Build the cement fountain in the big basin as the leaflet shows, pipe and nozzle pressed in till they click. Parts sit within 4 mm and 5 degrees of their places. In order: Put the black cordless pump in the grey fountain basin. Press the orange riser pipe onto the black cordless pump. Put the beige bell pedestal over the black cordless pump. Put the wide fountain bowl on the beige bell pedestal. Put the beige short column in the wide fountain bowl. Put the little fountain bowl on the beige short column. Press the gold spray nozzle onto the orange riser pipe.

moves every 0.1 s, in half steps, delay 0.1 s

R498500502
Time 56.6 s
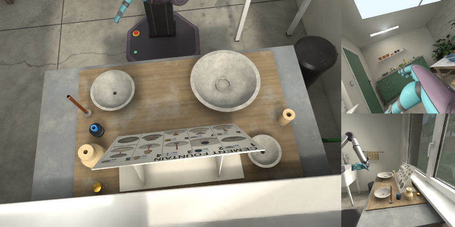C570 R439646393421518441440457567096t515488623i521606624m504606625r487607622l472604602e504572442

B504502500
B513507500
B526514500
B538520500
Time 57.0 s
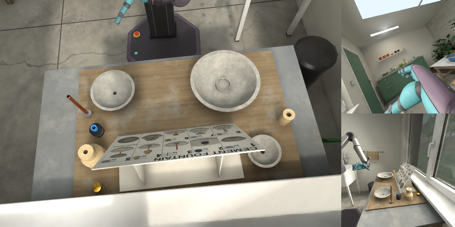C570 R442646389422518441440457567096t515488623i521606624m504606625r487607622l472604602e508573436

B546524500
B551527500
B552528500
B549526501
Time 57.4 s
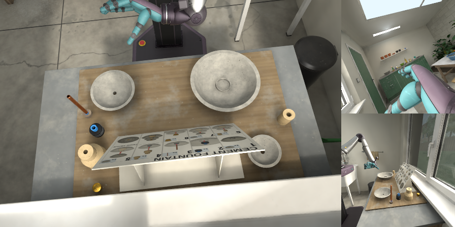C570 R454646366421518441440457567096t515488623i521606624m504606625r487607622l472604602e519573415

B543523501
B535518500
B524513500
B511506500
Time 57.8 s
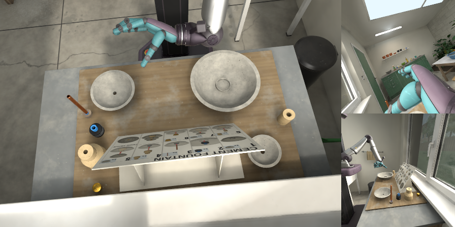C570 R463646350421518441440457567096t515488623i521606624m504606625r487607622l472604602e528572400

hold
hold
hold
hold
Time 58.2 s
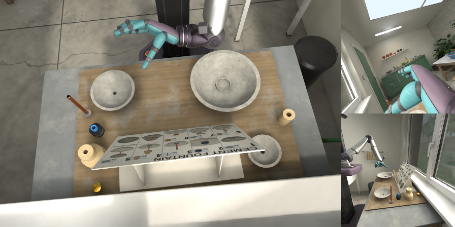C570 R463646351422518441440457567096t515488623i521606624m504606625r487607622l472604602e528572399

R500500498
hold
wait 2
R498500502i501500500r500495501
Rm501500500r500472499l501485506
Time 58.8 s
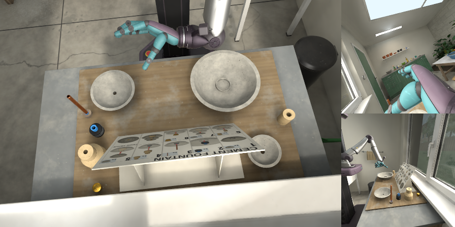C570 R463646350422518441440457567096t515488623i521606624m504606625r487607622l472604602e528573399

Ri502500500m502500500r501440477l505454502
Rr502440452l507436478
Rr504464447l506451454
Rr502491466l504479458
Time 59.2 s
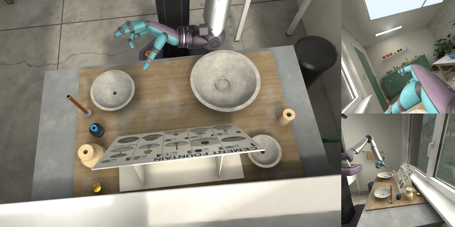C570 R463646350422518441440457567096t515488623i523605624m506606625r490542589l477547595e528573399

Rl501499476
Rr500501497l501501495
R494500499498498498500t500509501i501487501m500491500l501501497
R485504494491496493500t500512501i501485501m500488500r500500499
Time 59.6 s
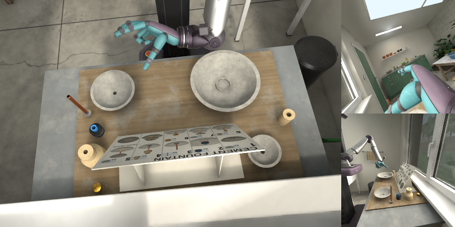C570 R463646350422518441440457567096t515488623i523605624m506606625r490540567l479538562e528573399

R475510486482492489500t500512501i500487500m500488500
R466516479473486484500t500512500i500496500m500488500l500500499
R459518474469484481500t500506500i500495500m500495500
R457520474466484479500t500506500m500495500
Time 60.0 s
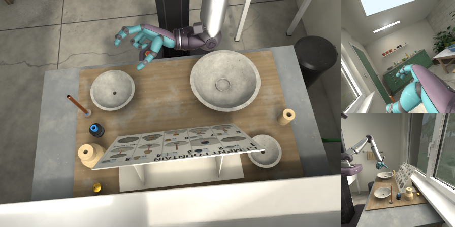C570 R459648347427515434433469567072t515503624i524590625m506591625r490540566l479539560e526573397

R457520474464484479500i500498500m500499500
R460520476462486480500t500510500i500496500m500495499r500500498l500500498
R464518477462488480500t500501500i500499500m500499500r500501500l501500500
R466518479463490482500m501499500r500500501
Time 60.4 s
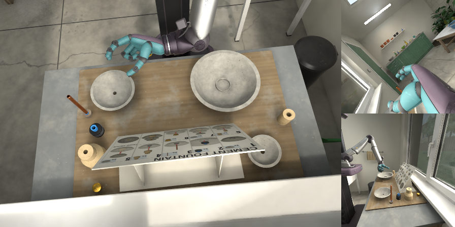C570 R452652341435508425424494565061t515510624i524585625m506587625r490540565l479539559e524574395

R469518481461492482500i500501500r500500501l500500501
R471516482461492482500i500501500
R473516484461494482500
R475514486461496484500
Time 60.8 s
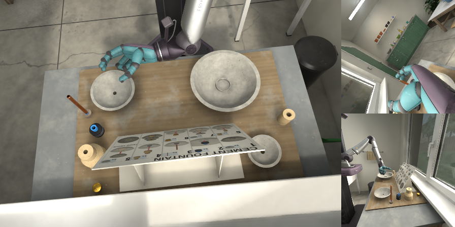C570 R447654337439496421422518559064t515508624i524586625m507587625r490540566l478539560e522576391

R478514487459498486500
R480512487457498487500
R480512489457498487500
R482512489459498486500
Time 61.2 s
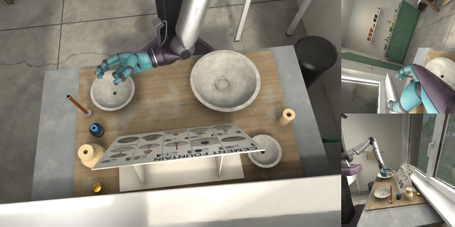C570 R443657334439480423423540551064t515508624i524586625m507587625r490540566l478539560e522581388

R484510490459498486500
R486508490458500489500
R489508492458500489500
R491508491458500489500
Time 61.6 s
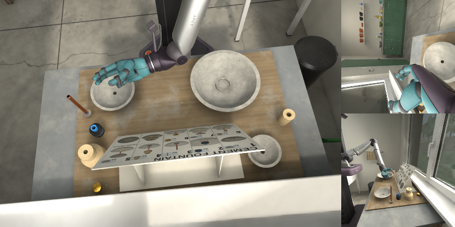C570 R441658332437466430427557537064t515508624i524586625m507587625r490540566l478539560e522585385

R491508493458500489500e494520485
R491506493458502491500
R491506493458502491500
R492506491456502491500
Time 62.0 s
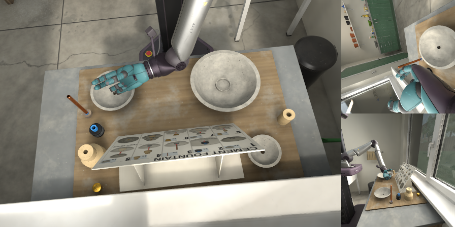C570 R439659331434452441431570521064t515508624i524586625m507587625r490540566l478539560e521588382

R495506493456502491500
R495504493458502491500
R493504493458502491500
R493504493458502491500
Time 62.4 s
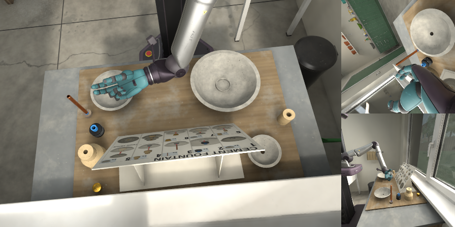C570 R438660330431443457436577501064t515508624i524586625m507587625r490540566l478539560e521592381

R493504493456502491500
R495504495456502491500
R495502495458502491500
R497502494458502491500
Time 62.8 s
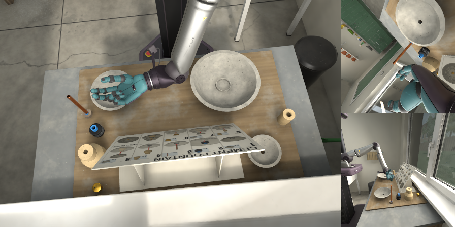C570 R437660329426437475440578481064t515508624i524586625m507587625r490540566l478539560e521595379

R497502494458502491500e491510491
R497502494456502491500
R497502494456502491500
R497502494458502491500
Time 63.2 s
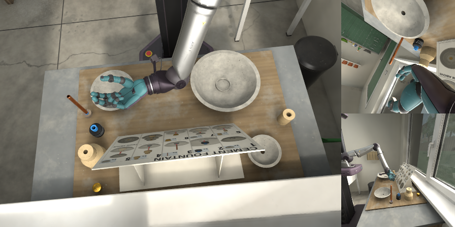C570 R437661328422437493444573461064t515508624i524586625m507587625r490540566l478539560e520597378

R497500494458504491500
R495500495458504491500
R495500495456504491500
R495500495456504491500
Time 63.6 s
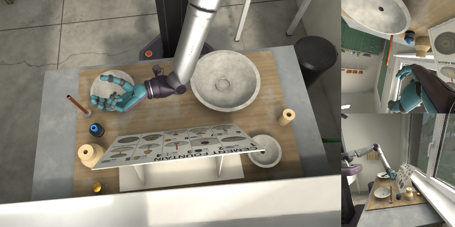C570 R436661328419442511447564444064t515508624i524586625m507587625r490540566l478539560e520598377

R495500495460504490500
R495498497466504491500
R498498498475504494500
R498498500485502496500
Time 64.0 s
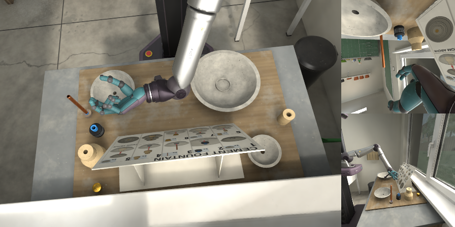C570 R436662327416452526449551431064t515508624i524586625m507587625r490540566l478539560e519599377

hold
hold
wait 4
R497498505
hold
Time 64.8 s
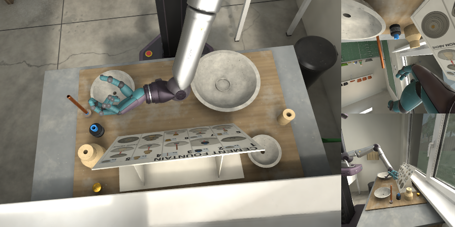C570 R436662327416454528449549429064t515508624i524586625m507587625r490540566l478539560e519599377

hold
hold
R498500500491502497500
R498500498481504495500
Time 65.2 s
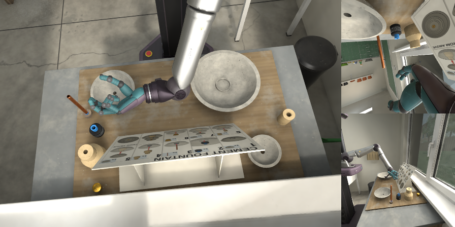C570 R436662327416454529449548429064t515508624i524586625m507587625r490540566l478539560e519598377

R495498497470506493500
R495498497462506492500
R495498495458506491500
R495498495458508489500e483492497
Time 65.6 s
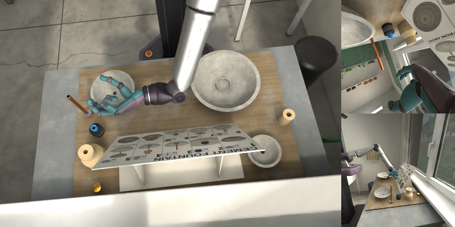C570 R435662327415466541448535422064t515508624i524586625m507587625r490540566l478539560e518598376

R493498495458508489500
R491498497458508489500
R493498497460510488500
R493496497460510488500
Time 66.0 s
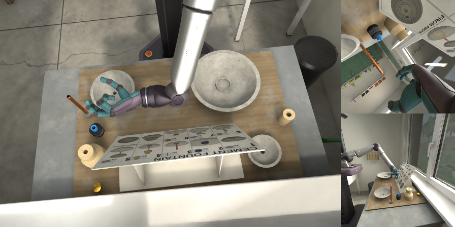C570 R434663326416485552446517418064t515508624i524586625m507587625r490540566l478539560e515596376

R493496495460512488500
R491496495460512488500
R491496497460512488500
R491496497460512488500
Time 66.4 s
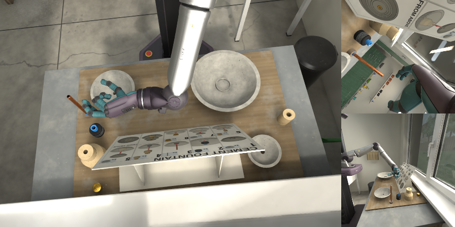C570 R433663325420505560440501420064t515508624i524586625m507587625r490540566l478539560e513594376

R489496498460512488500
R489496498459514486500
R489498498459514486500
R489498496459514486500
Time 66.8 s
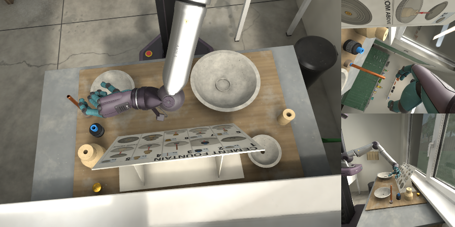C570 R432663325426527562433486427064t515508624i524586625m507587625r490540566l478539560e510592377

R489498496460514488500
R487498496462516488500
R488498498462516488500
R487498496462516488500e474482504
